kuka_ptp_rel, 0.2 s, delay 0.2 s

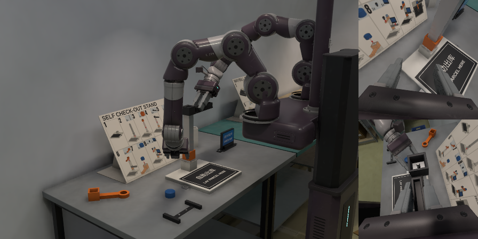R joints -14 3 66 68 -118 -51 -122, 426 58 284, -1 70 -71, 100 2 0, 25. L joints 36 33 54 90 87 49 3, 398 225 123, 43 -61 -66, -82 -58 0, 67. Torso joints 811. Base. Camera -547 1308 676, 63 -73 -27, -76 -65 -1

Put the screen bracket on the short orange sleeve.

R: PTP_REL {A1 0.07, A2 3.02, A3 1.99, A4 -1.91, A5 2.31, A6 1.32, A7 -3.67}
R: GRIP(0.0)
